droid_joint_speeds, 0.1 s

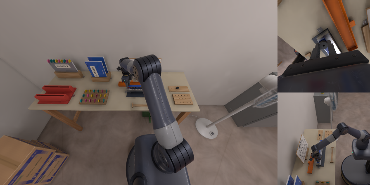R joints -25 56 57 0 67 133, 589 251 109, 0 0 -100, 95 -31 0, 27. Torso joints 505. Base. Head 0 52. Camera 17 154 723, 61 0 -79, 0 -100 0

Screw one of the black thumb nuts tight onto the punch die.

[0.00, 0.00, 0.00, 0.00, 0.00, 1.81, 0.85, 0.000, 0.000, 0.000, 0.00, 0.00, 0.00]
